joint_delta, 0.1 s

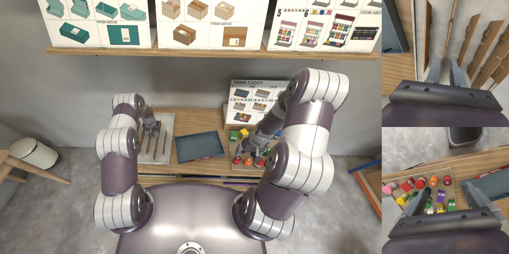R joints 17 26 23 121 0 10 -16, 345 -273 1047, 0 0 -100, 0 100 0, 94. L joints 9 63 22 67 0 27 -8, 523 261 917, 2 0 -100, -2 100 0, 26. Torso joints 889. Base. Camera 15 3 1753, 57 2 -82, 4 -100 0

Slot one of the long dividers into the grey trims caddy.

L497513497490500501498500
